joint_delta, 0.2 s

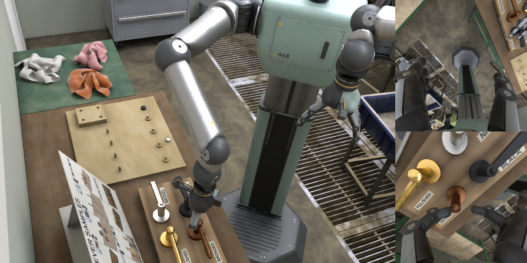R joints 94 20 -120 77 -68 12 -30, 575 -172 118, -9 -5 -99, -100 5 9, 35, tips 0 -27 129, 23 102 129, 0 25 131, -23 101 131. L joints 129 33 -96 125 -84 35 -88, 395 118 427, 0 0 -100, 0 -100 0, 126, tips 0 76 145, 23 -74 147, 0 -74 147, -23 -74 147. Torso joints 877. Base. Camera 1307 -10 1160, -71 -18 -68, -31 95 6

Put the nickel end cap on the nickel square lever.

R519577505623500459510499t500500500i500500500m500500500r500503497 L500499501501500500502500 B500500500
